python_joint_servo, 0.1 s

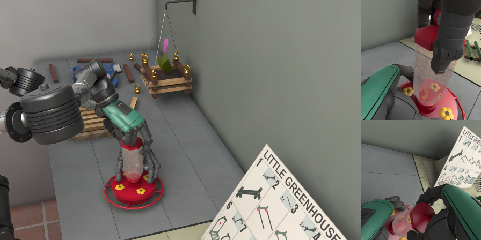R joints 121 36 -113 114 -107 93 -60, 488 -135 160, -3 1 -100, 72 -70 -3, 47, tips 18 19 124, 25 80 126, 7 82 125, -10 40 60, -21 40 54. L joints 54 21 -63 88 70 -41 27, 494 -133 45, -30 -60 -75, -85 53 -8, 74, tips 24 -3 125, 24 -93 125, 11 -93 124, -10 -41 64, -21 -40 58. Torso joints 231. Base. Camera 233 -1128 881, 31 79 -53, 93 -36 2
right.servo_j([2.111, 0.635, -1.965, 1.997, -1.874, 1.620, -1.048])
right.gripper.move(0.047)
right.move_thumb(0.018, 0.019, 0.124)
right.move_index(0.025, 0.080, 0.126)
right.move_middle(0.007, 0.082, 0.125)
right.move_ring(-0.010, 0.040, 0.060)
right.move_little(-0.021, 0.040, 0.054)
left.servo_j([0.949, 0.368, -1.094, 1.531, 1.227, -0.717, 0.472])
left.gripper.move(0.074)
left.move_thumb(0.024, -0.003, 0.125)
left.move_index(0.024, -0.093, 0.125)
left.move_middle(0.011, -0.093, 0.124)
left.move_ring(-0.010, -0.041, 0.064)
left.move_little(-0.021, -0.040, 0.058)
torso.move(0.231)
base.move(0.000, 0.000, 0.000)

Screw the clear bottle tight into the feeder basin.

right.servo_j([2.096, 0.477, -1.980, 1.778, -1.619, 1.796, -0.670])
right.gripper.move(0.033)
right.move_thumb(0.016, 0.046, 0.117)
right.move_index(0.022, 0.062, 0.123)
right.move_middle(0.006, 0.067, 0.122)
right.move_ring(-0.010, 0.041, 0.057)
right.move_little(-0.021, 0.040, 0.052)
left.servo_j([0.945, 0.358, -1.108, 1.506, 1.216, -0.723, 0.471])
left.gripper.move(0.076)
left.move_thumb(0.016, -0.003, 0.124)
left.move_index(0.023, -0.093, 0.125)
left.move_middle(0.006, -0.093, 0.125)
left.move_little(-0.021, -0.039, 0.057)
torso.move(0.229)
